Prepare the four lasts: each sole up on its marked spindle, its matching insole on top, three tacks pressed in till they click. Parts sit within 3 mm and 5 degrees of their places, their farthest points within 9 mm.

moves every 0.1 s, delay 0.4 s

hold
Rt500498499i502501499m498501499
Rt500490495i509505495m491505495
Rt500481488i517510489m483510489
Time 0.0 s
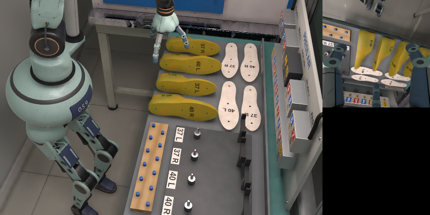C547 R509714524501600500542500591142t500418647i571541647m429541647e436606512

Rt500477483i521512484m479512484
Rt500481485i517510486m483510486
Rt500491491
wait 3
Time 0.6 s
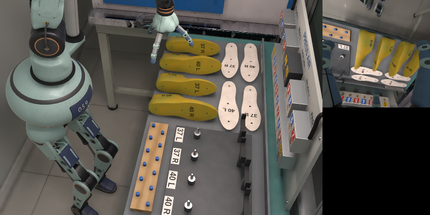C547 R509714524501600500542500591142t500396633i589551635m411551635e436606512

B501502503
B503508511
B505516522
B508523532
B510528539
B511531544
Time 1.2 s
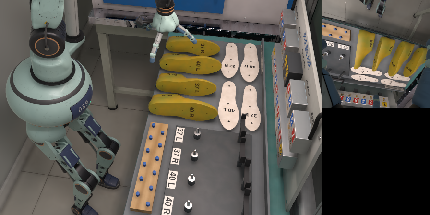C547 R509714525501600500542500591142t500392627i595555629m405555629e436606513

B511532546
B510531543
B509528539
B508523532
B506516523
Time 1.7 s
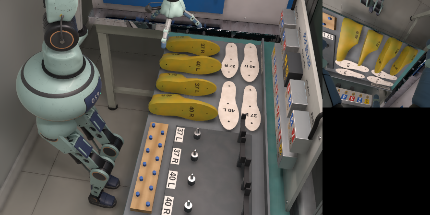C547 R517715550501600500529500596142t500392627i595555629m405555629e445606526

B503509513
hold
hold
hold
hold
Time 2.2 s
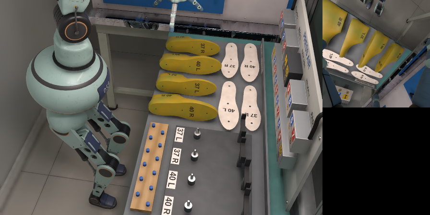C547 R521715572501600500517500599142t500392627i595555629m405555629e453606541

hold
hold
hold
R500506490499501500500t500507506i494497504m506497504
R501512479498503499500t500513510i489493508m511493508
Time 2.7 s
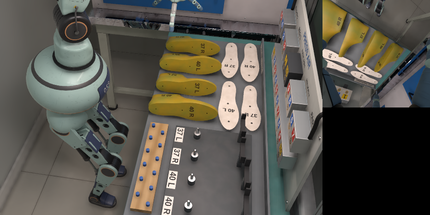C547 R520714572501600500517500599142t500392627i595555629m405555629e453606542

R501519467498504499500t500512510i489493508m511493508
R501523459497505499500t500511509i490494508m510494508
R501526455496506499500t500509507i490495508m510495508
R502526454496506498500t500511507i489494508m511494508
R502526453496506498500t500511506i488493507m512493507
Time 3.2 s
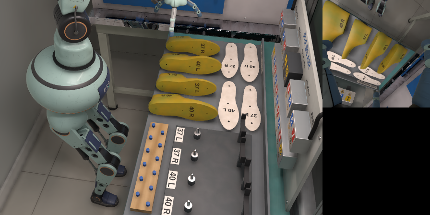C547 R521718566501600498519501598142t500401635i588551634m412551634e453606541

R501527453496506498500t500502500i496498502m504498502
R501527454495506498500t500507502i487492505m513492505
R502527453495506498500t500499500i497498501m503498501
R502526454496506498500t500500501
R501525456496506499500t500501500
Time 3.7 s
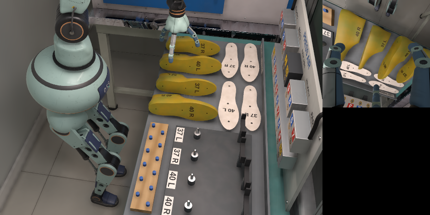C547 R521732541503600492530506595142t500417646i573542645m427542645e459608537

R501519466497504499500t500508503i490494504m510494504
R502513477497503499500t500502501i501501500m499501500
R501507488
Rt500498499
hold
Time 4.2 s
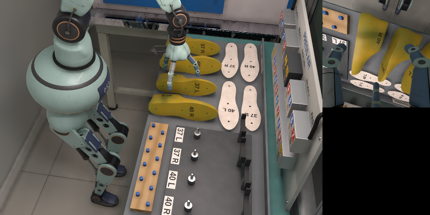C547 R522747517504599485540512591142t500419646i568539647m432539647e469613531

hold
hold
R500509498
R500519496
R501529494500500499500
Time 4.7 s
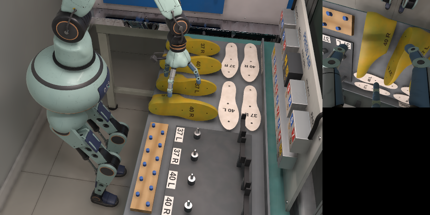C547 R522749512504598483542513590142t500420647i569540647m431540647e472615529

R501535493
R501535494
R501530495t500505500i496498500m504498500
R501524496
R501517497t500504500i497498500m504498500
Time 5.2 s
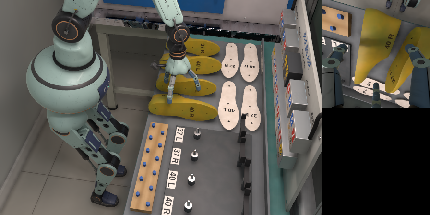C547 R523759510505598483542513590142t500420647i569540647m431540647e478619528

R500508498500500500500t500503500i497498500m503498500
Ri497498500m503498500
Rt500502500i497498500m503498500
Rt500502499i497498499m503498499
Rt500503499i497498499m503498499
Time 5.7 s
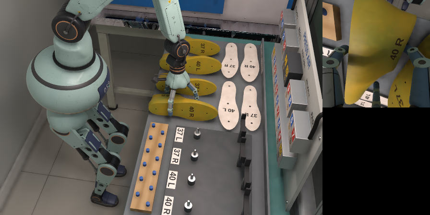C547 R523772508505598483542513590133t500426647i565538647m436538647e490629524

Rt500503500i497498500m503498500
Rt500504500i501500500m504497500
Ri501500500m505497500
Rt500503500
Rt500503500m505498500
Rt500503500m505497500
Rt500503500m505497500
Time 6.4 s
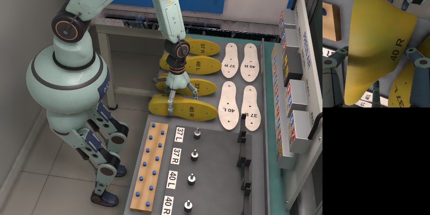C547 R523772507505598483542513590120t500431647i560535646m442533647e490630524

Rt500503500m505497500
Rt500503500m501499500
Rt500508501i487492502m512493500
Rt500519500i473484501m525485497
Rt500528498i462478497m534479492
Rt500528498i467478497m526480493
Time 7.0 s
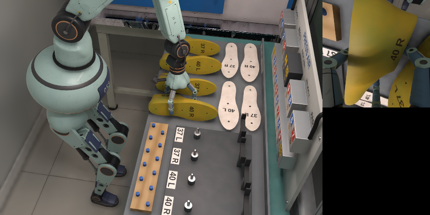C547 R523772507505598483542513590111t500437646i561535646m450529646e490630524

Rt500530497i474476497m515481495
Ri478475497m513480495
Rt500529498i479473497
Rt500527498i479472497m513479495
R500499500i480472497m512478495
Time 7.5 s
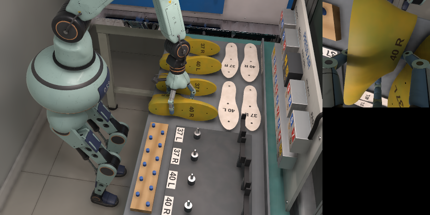C547 R523772508505598483542514590094t500438647i549534648m465526646e490630524

R500493501
R499484502t500528499i482472497m511479496
R499470504
R499457505499500500500i483472497m509480496
R501453495495500501500
R503456482491500502500i484472497m507480496
R508468466486501503500
R511480455482501504500i485472497m506479496
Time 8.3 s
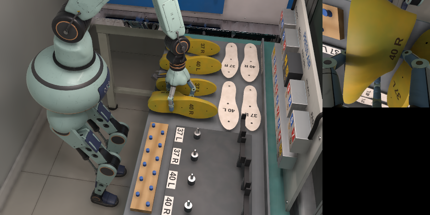C547 R523766509505599483542513590094t500435646i549532648m465524647e486625525

R512487451481501504500
R512487449480501504500i486472497m504479496
R511488450480500504500
R511489449480500504500i487472497m503478496
R511489449480501503500
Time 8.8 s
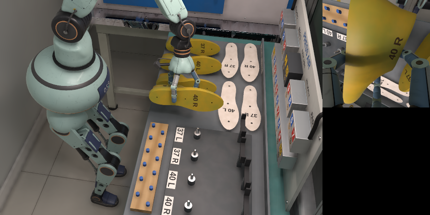C547 R525748496500594466542531585095t500435646i550531648m465523647e476618526

R512490449480501503500
R512492449481500504500
R511495449481500504500
R511497447481501503500
R512500447482501503500
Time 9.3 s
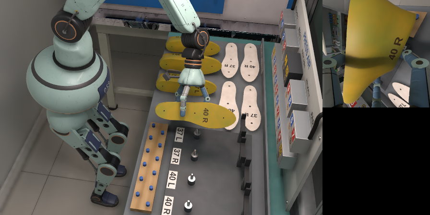C547 R531742467493577436540561569095t500435646i550531648m465523647e484625521

R511502448483500503500
R511504448483500503500
R511506448483500503500
R511507448483500503500t501530499i486473497m502477496
R511507448483500502500
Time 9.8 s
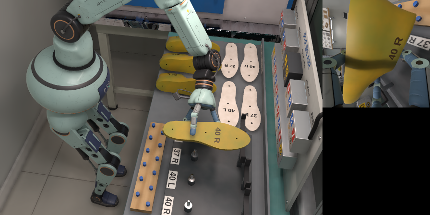C547 R536739437486552416535582545095t500435646i550531648m465523647e495639511

R510508448484499502500
R509509454486499502500
R507509462489500502500
R503513475493499501500
R500514486
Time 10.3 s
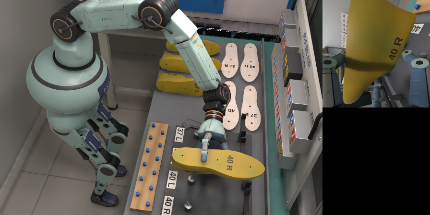C547 R542742408482524405530594518095t500435646i550531648m465523647e503662497

R500509494
hold
hold
hold
hold
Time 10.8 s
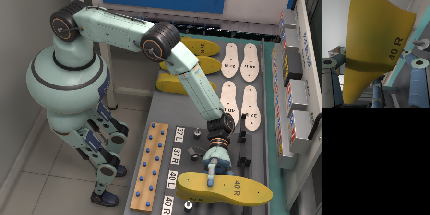C547 R544748390482509402527596503095t500435646i550531648m465523647e504683488

Rt501530499i485472497m501478496
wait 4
R499498501
hold
hold
hold
R500499500499500500500
R499501501
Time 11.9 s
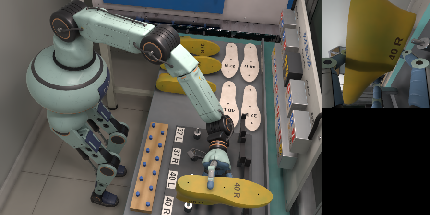C547 R544749390482508402527596503095t500435646i550531648m464523647e504684487

R499503501499500500500t501531499i484472497m500478496
R499504501498500500500
R499504501
R499504501499500500500
R499503501499500500500
R499504501
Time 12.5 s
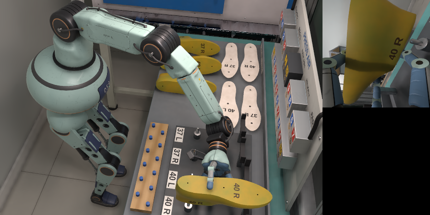C547 R544750390482507402526596502095t500435646i550531648m464523647e504685487

R499503500
R500504500
R500504500
R499505500t501531499
R499504499t501531499i483472497
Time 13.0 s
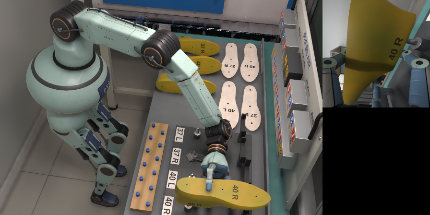C547 R544754390482505402526597501095t500435646i550531648m464523646e504689487

R500504500t501531499
R500504500t501531499
R500503499t501531499
R499503499499499500500t501531499
R499504500t501531499
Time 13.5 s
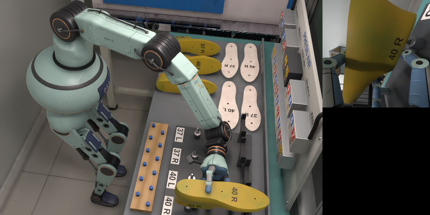C547 R544757391482506402526597501095t500435646i549532648m464523646e504692487

R500505500t501531499
R500504499t501531499m500478497
R500503499t501531499
Rt501531499
Rt501532499
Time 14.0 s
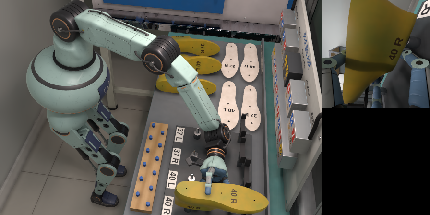C547 R544760391482505402526597500095t500435646i549532648m464523646e504695487

Rt501532499
Rt501532499
R501503499t501516501i490488500m501491499
R502503499t500501500i500500501m501500500
R502503499t500498500i502501500m498501500
Rt500497500i504502500m496502500
R501502505501500500500t500493500i510505500m484508500
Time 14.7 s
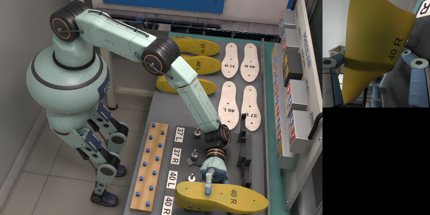C547 R544760391482505402525597500095t500434646i549531648m463522647e504696487

R502500514504500499500t500492500i514506499m475513499
R502495522507500499500t500495501i509503499m480510500
R500487526509500499500t500503501i502499498m489505499
R499479528511500498500t500506501
R499470528513501497500t500506500
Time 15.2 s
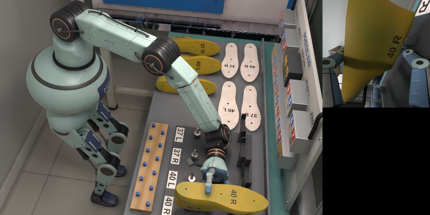C547 R544761392482506402526597501112t500426645i556535648m455527647e505696487

R498464529515501498500t500494500i509505500m491505500
R496462533516500498500t500492500
R495469539515500498500t500493500
R495483545513501498500
R496493549511501498500
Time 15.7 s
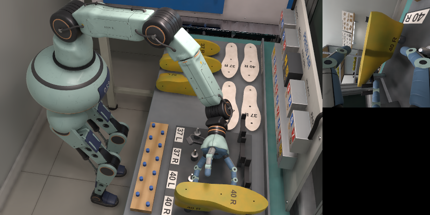C547 R545751406484526405530593520125t500429647i560535647m439535646e506673494

R496498551509501498500
R496500552509501498500
R496501552509501499500
R496501552509500499500
R496501550509500499500
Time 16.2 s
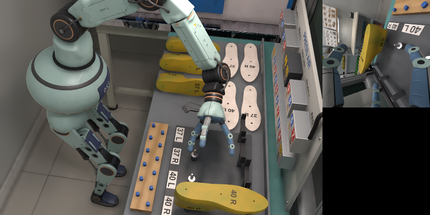C547 R542740430486548414533584542142t500420647i570540647m431540646e499647506

R495501551509500498500
R496502551509501498500
R496501552510501499500
R496501552510500499500
R496502551509500498500
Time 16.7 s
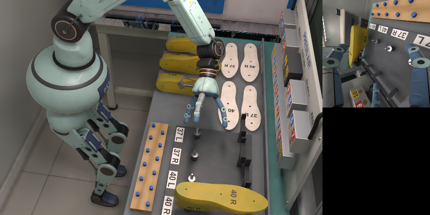C547 R540741459488562422536576555142t500420647i570540647m431540646e495636519

R496502551509500498500
R496501552509500499500
R496501551509500499500
R496502551509500498500
R496502551509501498500
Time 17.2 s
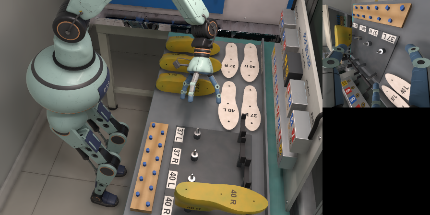C547 R538743487491574434538564566142t500420647i570540647m431540646e491629530

R496501551510501499500
R496501551510500499500
R496502551509500498500
R497502551509500498500
R497502552509500498500
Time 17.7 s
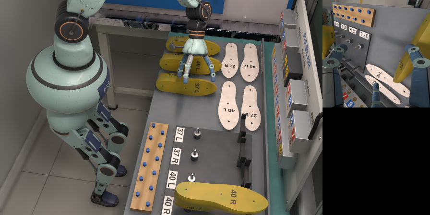C547 R536743516494584446541551576142t500420647i570540647m431540646e486625540

R496502551509500498500
R496502551510500499500
R497502551510500499500
R498504550510500498500
R500509548510500498500
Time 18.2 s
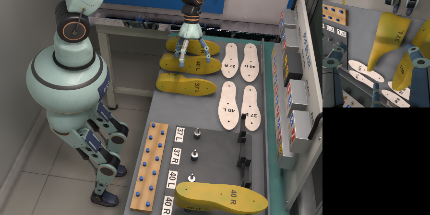C547 R534745545497592460542537583142t500420647i570540647m431540646e482622548

R503512539509499498500
R504512529508499498500
R503508517506500499500
hold
R501501501
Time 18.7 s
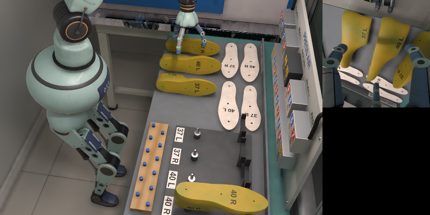C547 R533747572500597477542521588142t500420647i570540647m431540646e481623556

hold
hold
hold
hold
hold
R500501499
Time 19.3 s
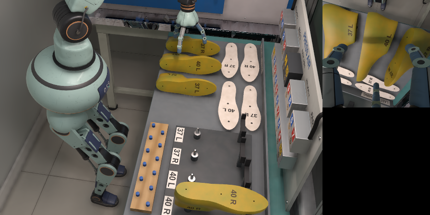C547 R534750578502599483542514589142t500420647i570540647m431540646e482625559

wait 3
R500509499
R500519497
R501528495
R501533494
R501533494
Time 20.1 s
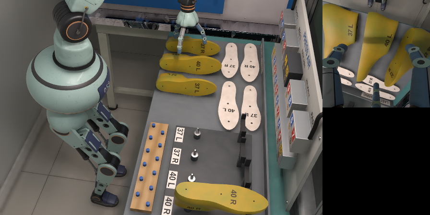C547 R534751578502599483542514589142t500420647i570540647m431540646e482625559

R500529495t500506500i496497500m505497500
R500522496
R500516497t500505500i496498500m504498500
R500508499t500503500i497498500m504498500
R500502500i496498500m504498500
